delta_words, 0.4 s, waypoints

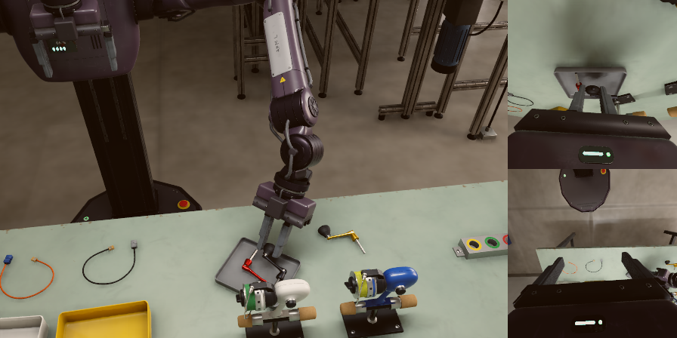R -331 499 799, 0 100 0, 98 0 19, 110. L 32 785 587, -28 85 -45, 83 -1 -56, 26. Camera 834, 0 70 72, 100 0 0

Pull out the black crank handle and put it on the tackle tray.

R right 0 tipaway 0 L down 11 tipaway 0 close 26
